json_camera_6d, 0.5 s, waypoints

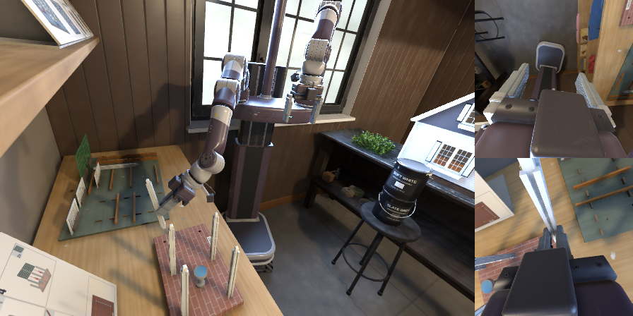R -242 163 683, -73 68 10, -28 -43 86, 13. L 226 -142 773, -11 88 46, -98 -3 -17, 94. Base. Camera 1448, 11 -88 -46
{"right": {"position": [-0.242, 0.163, 0.683], "rotation": [-0.623, -0.598, -0.505, -0.282, -0.431, 0.857], "gripper": 0.013}, "left": {"position": [0.226, -0.142, 0.773], "rotation": [0.137, 0.472, -0.871, -0.985, -0.032, -0.172], "gripper": 0.094}, "base": [0.000, 0.000, 0.000]}

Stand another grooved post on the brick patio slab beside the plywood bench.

{"right": {"position": [-0.210, 0.189, 0.661], "rotation": [-0.412, -0.655, -0.634, -0.461, -0.450, 0.765], "gripper": 0.000}, "left": {"position": [0.226, -0.142, 0.773], "rotation": [0.137, 0.472, -0.871, -0.984, -0.033, -0.172], "gripper": 0.094}, "base": [0.000, 0.000, 0.000]}
